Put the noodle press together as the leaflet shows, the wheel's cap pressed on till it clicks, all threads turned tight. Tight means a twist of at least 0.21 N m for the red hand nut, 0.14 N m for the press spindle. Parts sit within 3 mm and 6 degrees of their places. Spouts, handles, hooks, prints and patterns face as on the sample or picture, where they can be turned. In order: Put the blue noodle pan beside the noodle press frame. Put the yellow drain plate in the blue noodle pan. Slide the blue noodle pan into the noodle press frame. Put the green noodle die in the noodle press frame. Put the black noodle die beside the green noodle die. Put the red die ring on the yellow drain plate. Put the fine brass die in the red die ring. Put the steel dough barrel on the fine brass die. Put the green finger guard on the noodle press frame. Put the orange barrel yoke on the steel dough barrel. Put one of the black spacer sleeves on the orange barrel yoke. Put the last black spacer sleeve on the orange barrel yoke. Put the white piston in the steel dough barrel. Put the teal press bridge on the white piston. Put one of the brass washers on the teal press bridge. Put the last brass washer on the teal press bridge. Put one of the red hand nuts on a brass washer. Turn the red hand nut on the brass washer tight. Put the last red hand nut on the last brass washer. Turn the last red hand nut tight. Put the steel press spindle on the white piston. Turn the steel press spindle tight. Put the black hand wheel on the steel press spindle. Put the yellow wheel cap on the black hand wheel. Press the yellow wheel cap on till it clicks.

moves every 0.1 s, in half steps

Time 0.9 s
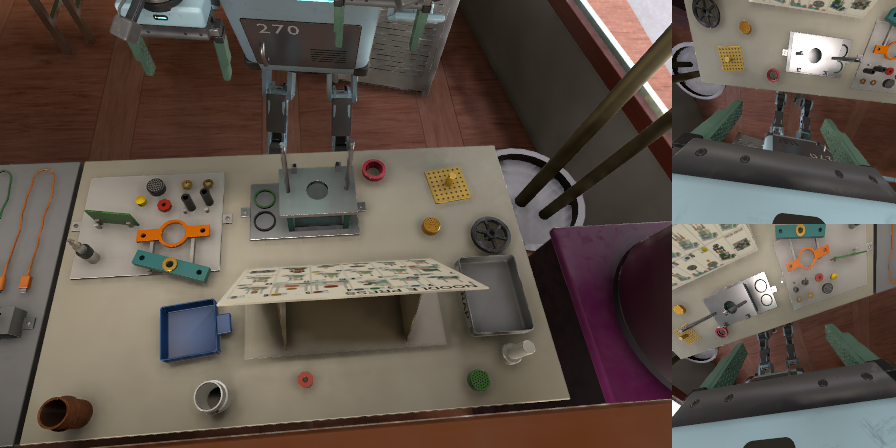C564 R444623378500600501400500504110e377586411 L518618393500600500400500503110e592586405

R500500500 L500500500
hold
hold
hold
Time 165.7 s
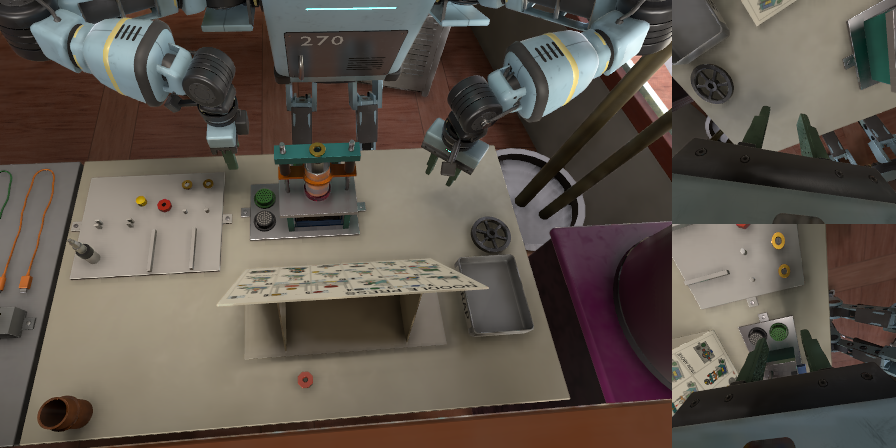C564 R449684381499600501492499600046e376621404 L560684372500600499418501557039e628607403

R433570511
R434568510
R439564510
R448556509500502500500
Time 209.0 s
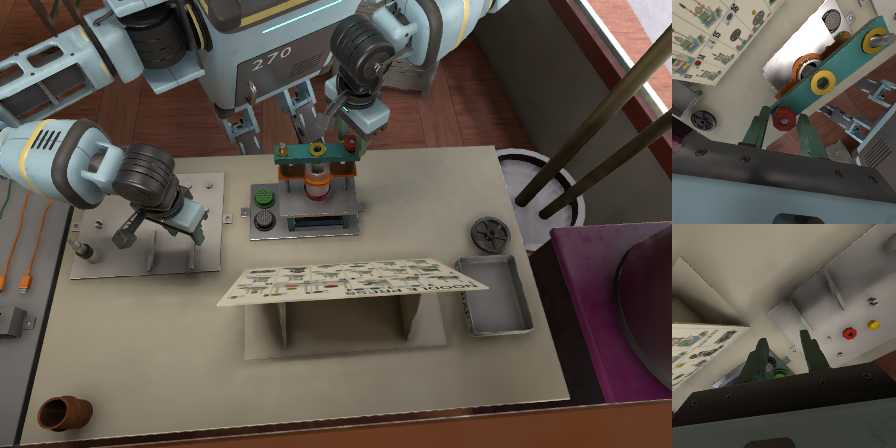C564 R433685336500600501406499535044e358629354 L511657371501600500429501570039e572596418

L501500502501390502500
L500500500501392502500e490470510
L500500500500390500500
L500498500500390500500e483466510
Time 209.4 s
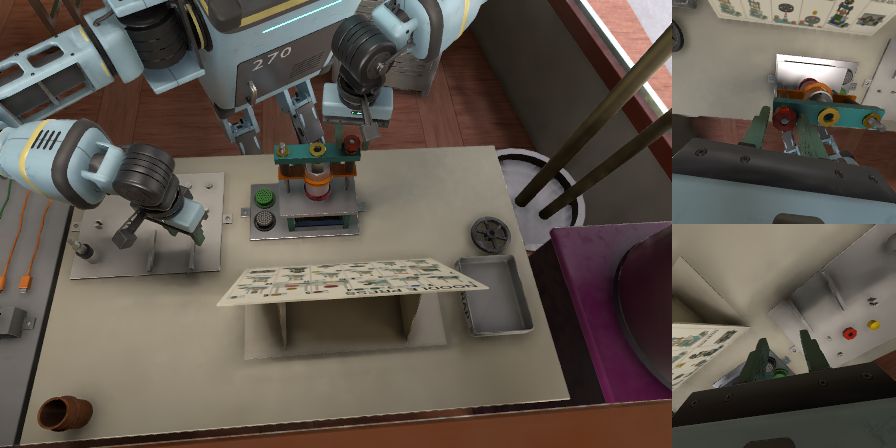C564 R433685336499600501406499535044e358629354 L511657371500600500400500494039e570590420

L498500501500390500500
L500500500500390500500
L500500500500390500500e479464512
L500500500500390500500
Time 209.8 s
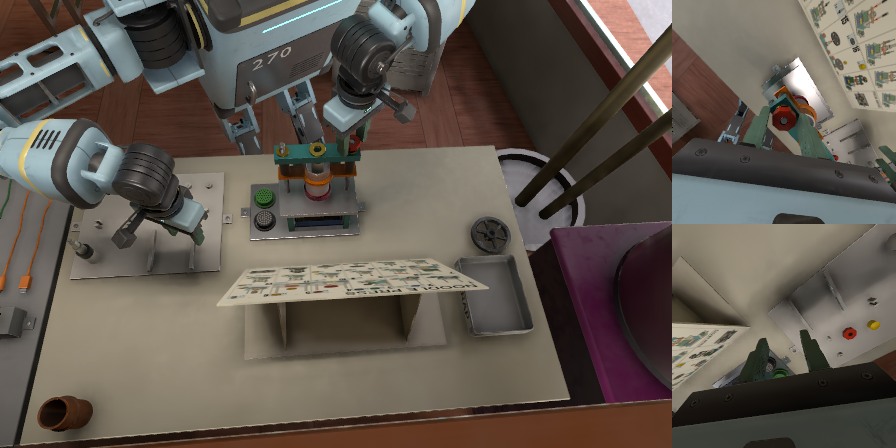C564 R433685336500600501406499535044e358629354 L511657371501600500438500422039e566583423

L498500501500390500500e473464513
L498500501500394500500
L500498500500412500500e489488504
L500500500500442500461
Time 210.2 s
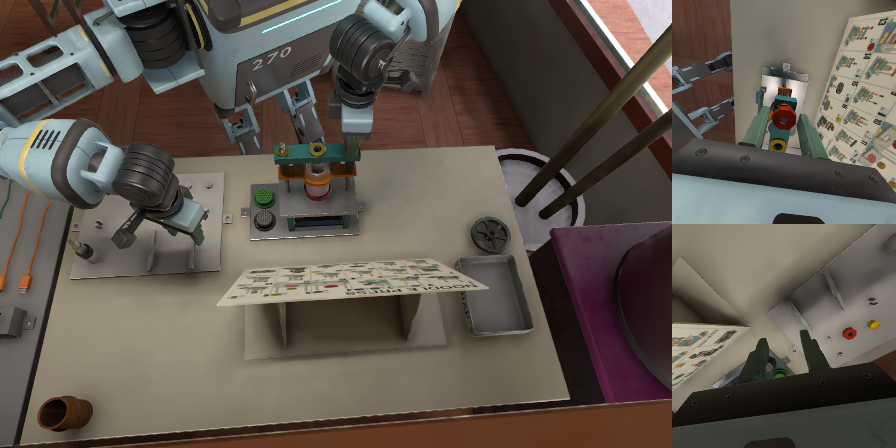C564 R433685336500600501406499535044e358629354 L511657371501600500509500400039e561577425

L502502499500508500500
L500500500500574500500
L500500500500602500500
L500500500500608500500e526534489
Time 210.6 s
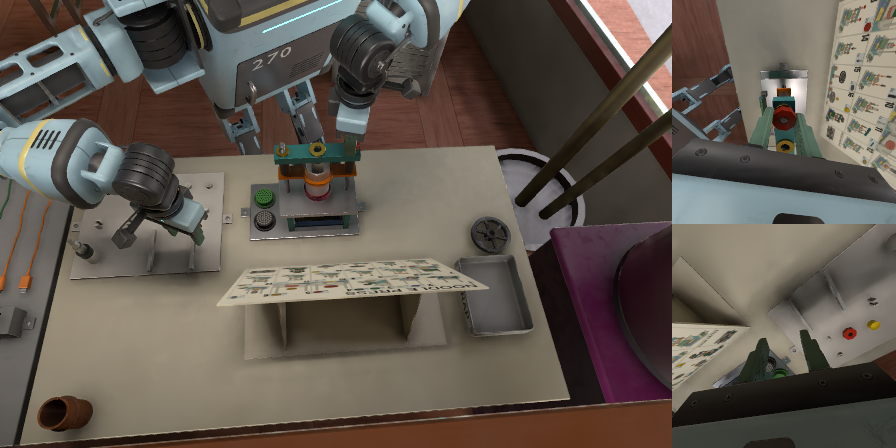C564 R433685336500600501406499535044e358629354 L511657371501600500473500404029e565582423

L500500500500608500500
L500500500500606500500e520532491
L502500499500606500500
L502500499500606500500e516530491
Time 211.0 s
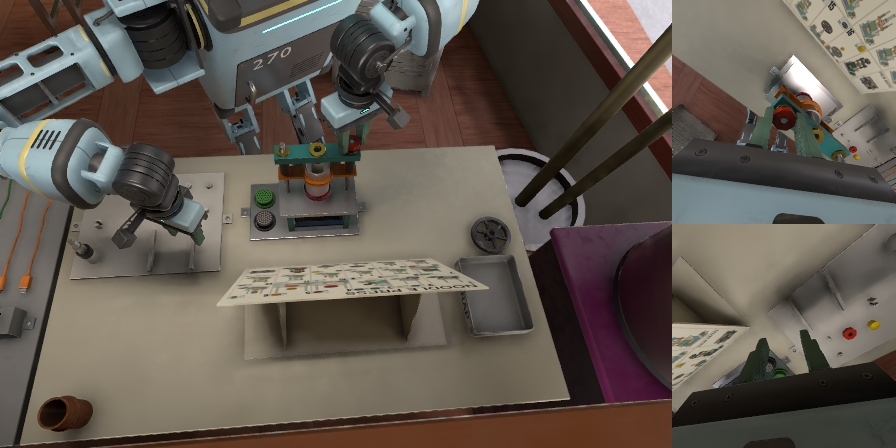C564 R433685336500600501406499535044e358629354 L511657371501600500411501454029e570589421

L501500497500606500500
L501500497500606500500e511528491
L501500497500606500500
L501500497500606500500
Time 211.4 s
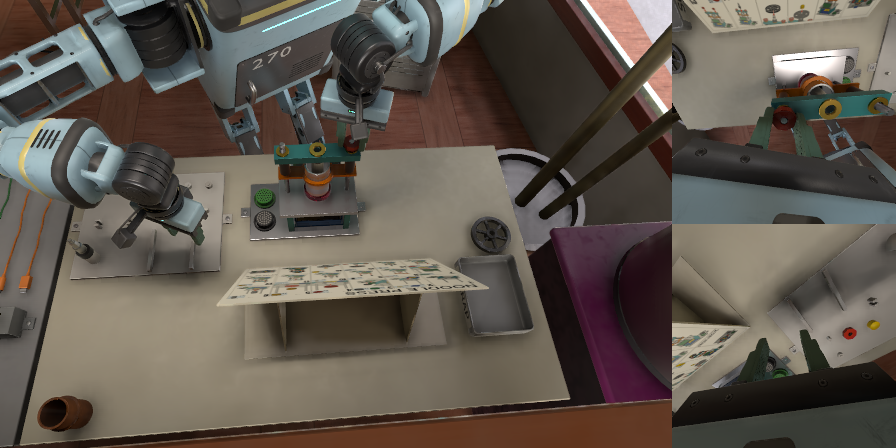C564 R433685336500600501406499535044e358629354 L511657371501600500405501532029e572596419

L501500497500604500500e505522493
L499500498500606500500
L499500498500606500500
L499500498500606500500e502524492
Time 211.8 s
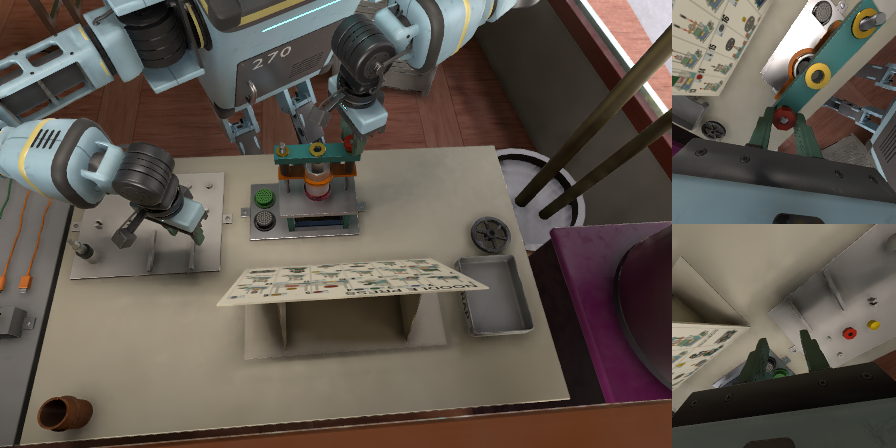C564 R433685336500600501406499535044e358629354 L511657371500600500458500591029e574602417

L499500498500606500500
L499500498500606500500e500518493
L499500498500606500500
L499500498499606498500
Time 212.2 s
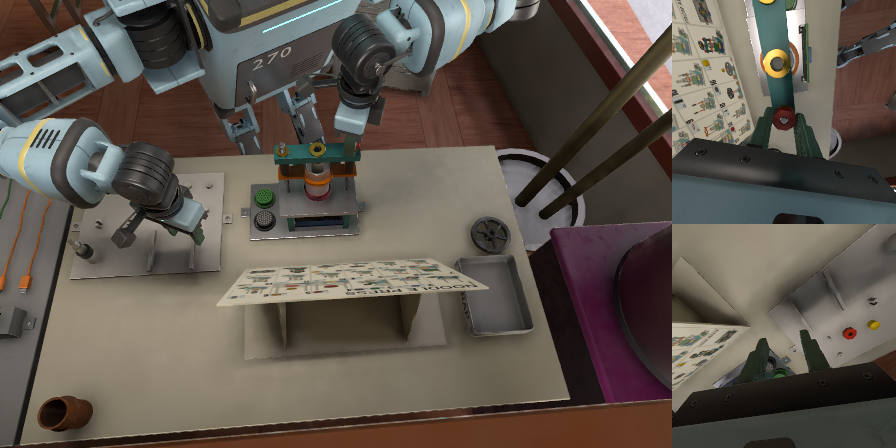C564 R433685336500600501406499535044e358629354 L511657371500600500536500593029e575606416

L499500498499606498500e499516494
L500500500502606499500
L500500500499606498500
L500500500499606498500e500516496
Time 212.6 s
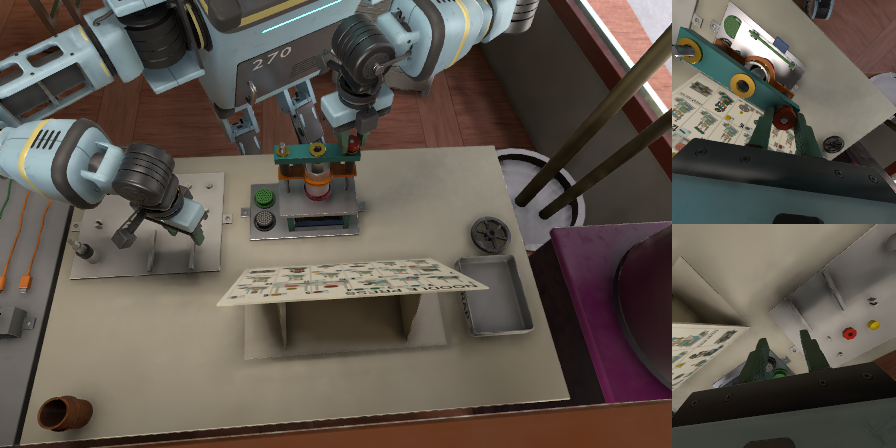C564 R433685336500600501406499535044e358629354 L511657371500600499592500538029e575611415

L502500499501606497500
L502500499501606497500
L502500499499606498500e498508497
L502500499499600498500
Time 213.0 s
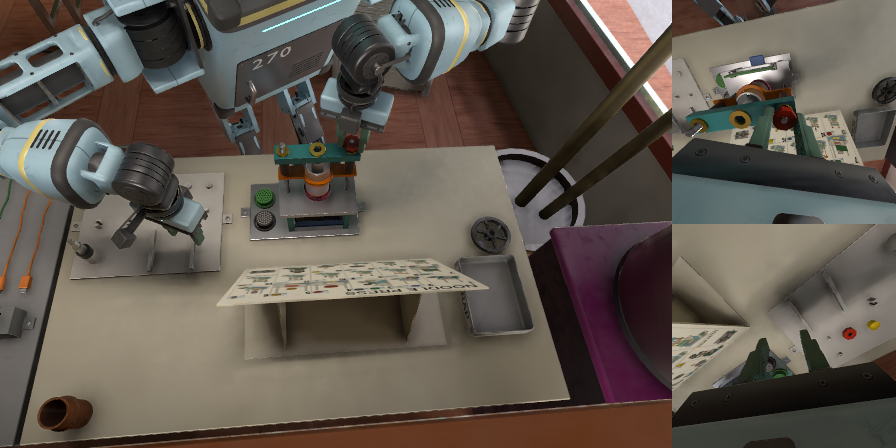C564 R433685336500600501406499535044e358629354 L511657371500600500592500460029e575614414

L502500499499562498500
hold
hold
L502500499499500498500
hold
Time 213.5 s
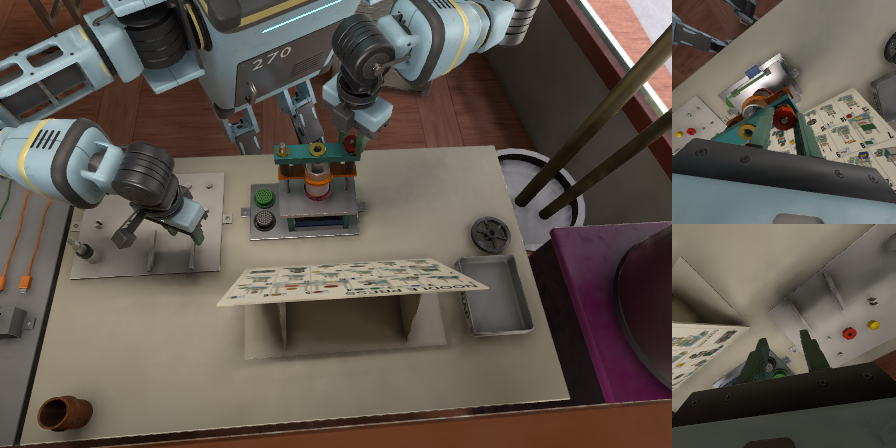C564 R433685336500600501406499535044e358629354 L511657371500600500577500436029e575616414

L502500499499492498510
L502500499499454498500
L502500499500412500500e499486503
L500500500500392500500
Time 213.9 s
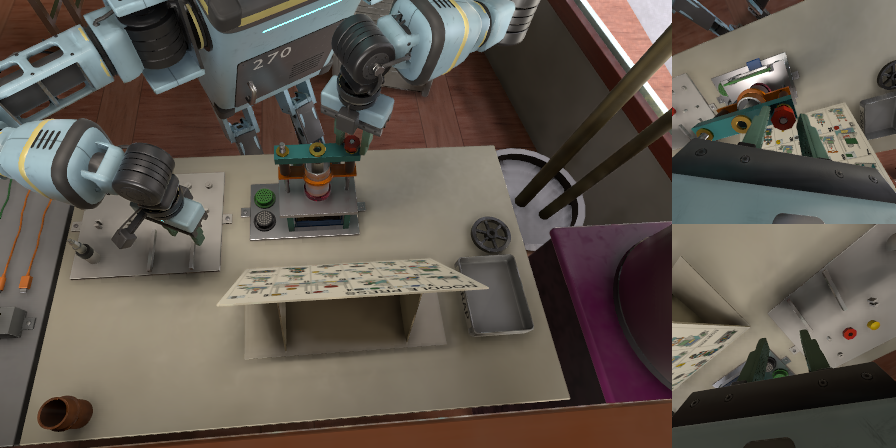C564 R433685336500600501406499535044e358629354 L511657371500600500594500465039e575614414

L500500500500390500500e500482504
L498500501500390500500
L500500500500390500500e498480504
L500500500500390500500
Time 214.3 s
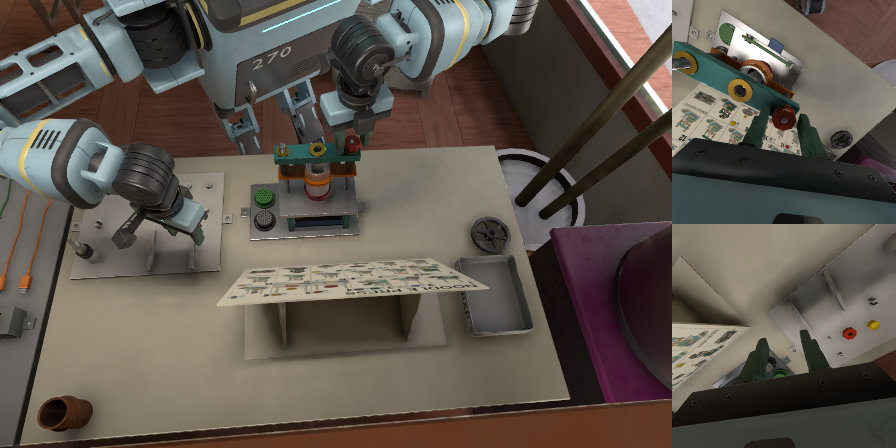C564 R433685336500600501406499535044e358629354 L511657371501600500589499547039e575610415

L500498500500390500500e500474507
L500500500500390500500
L500498500500388500500
L500500500498390501500e498478508
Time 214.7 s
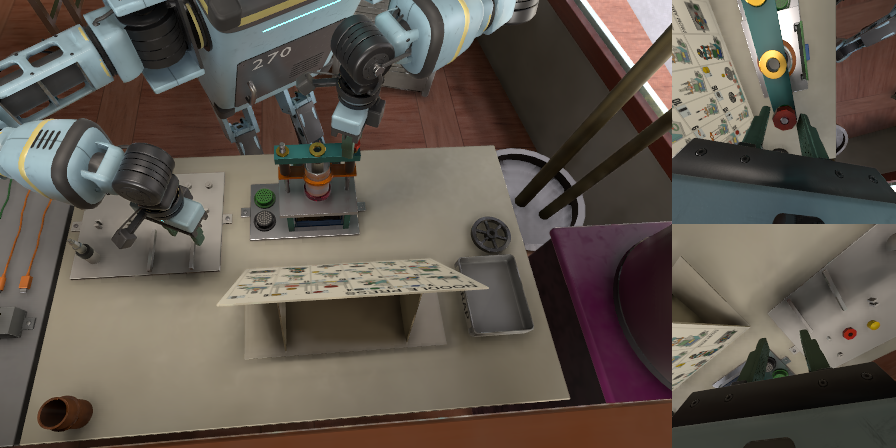C564 R433685336500600501406499535044e358629354 L511657371501600500525500597039e574606416

L501500502500390500500
L501500502500390500500
L500500500500390500500e494476506
L498500501500390500500
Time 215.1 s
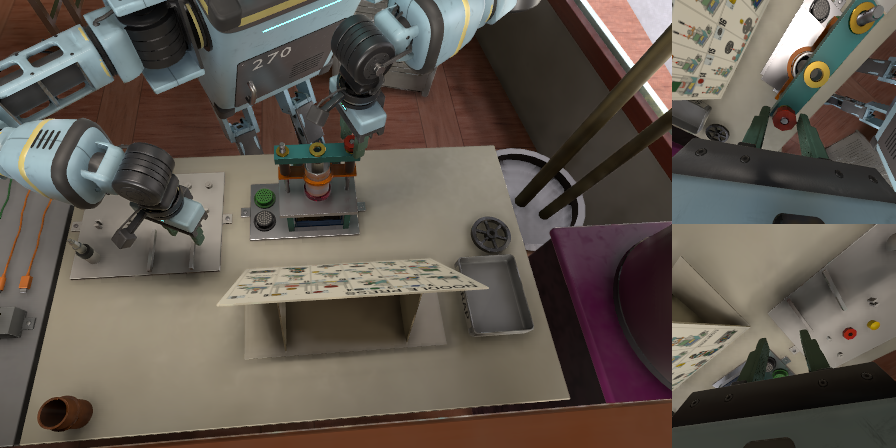C564 R433685336500600501406499535044e358629354 L511657371501600500444501583039e574601417

L500500500500390500500e492474507
L500500500500392500500
L500500500500392500500e492470509
L498500501498390501500
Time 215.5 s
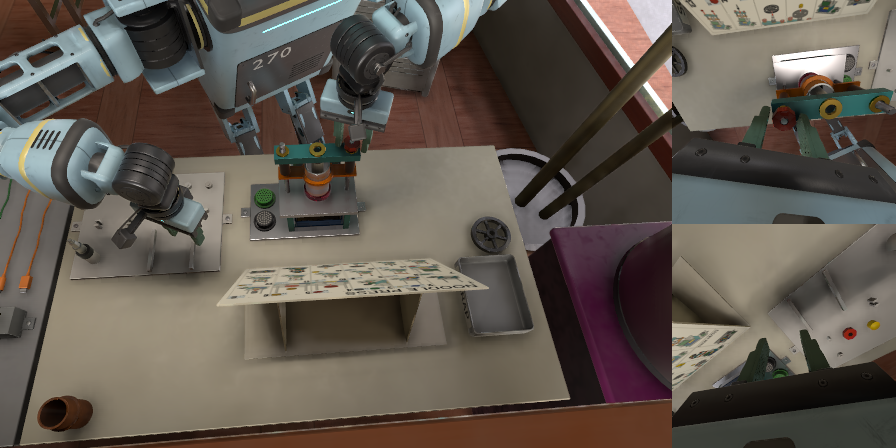C564 R433685336500600501406499535044e358629354 L511657371501600500401501515039e572595419

L498500501498390501500e488466511
L500500500501390502500
L500498500500390500500
L500500500500390500500e483468510
